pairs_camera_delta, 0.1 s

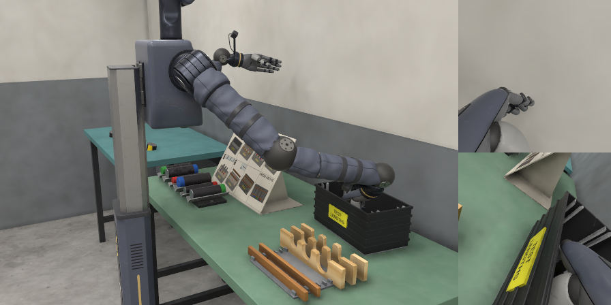R 386 226 1407, 1 96 27, -35 -26 90, 9, tips 15 30 124, 15 64 126, 6 45 63, -10 43 56, -22 42 51. L 189 -376 1880, 87 34 -36, -45 24 -86, 96, tips 15 12 123, 21 -106 124, 4 -106 125, -13 -107 122, -28 -104 102. Base. Camera 637, -1 -97 -26

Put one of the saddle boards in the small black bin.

R: position x=+0 y=-1 z=-1 rotation rx=-0.1 ry=+0.1 rz=-0.1 grip=-2 thumb thumb_x=+0 thumb_y=-1 thumb_z=+0 index index_x=+0 index_y=+1 index_z=+0 ring ring_x=+0 ring_y=+0 ring_z=+0 little little_x=+1 little_y=-1 little_z=+0 | L: position x=+0 y=+0 z=+0 | base forward=+0 left=+0 turn_left=+0.0
